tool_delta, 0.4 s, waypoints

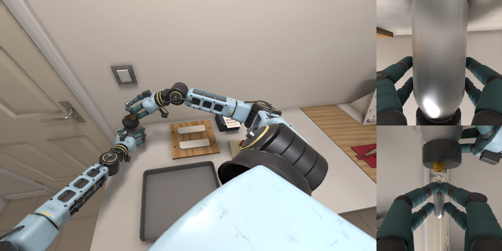R -235 397 434, -90 42 8, -9 0 -100, 0, tips 19 -6 130, 19 7 130, -19 14 131, -19 -16 131. L -267 547 427, 8 35 93, -100 0 8, 71, tips 18 43 131, 19 -44 131, -19 -43 131, -19 43 131. Base. Head -47 49. Camera 643, 0 76 65, 100 0 0

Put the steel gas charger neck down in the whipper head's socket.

R511501505500500500500t500502499i500496498m500494498r500505499 L502500500501499501485t501484499i501524497m501525497r501475496 B500500500 E502500
